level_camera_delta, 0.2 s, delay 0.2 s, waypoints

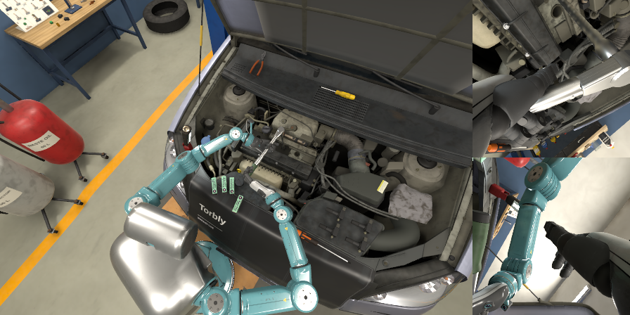R 44 901 426, 11 11 99, -96 -25 13, 0, tips 64 96 80, 24 81 105, 4 84 111. L 146 939 554, 86 -35 -38, -33 -94 11, 0, tips 65 -95 80, 22 -41 59, 5 -43 54. Base. Camera 2006, -6 88 48, 100 7 0

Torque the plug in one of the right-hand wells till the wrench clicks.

R470530470530481396500t501500501i500501500m500500500 L500498500499501502500t499500500i501498498m501498499 B500500500
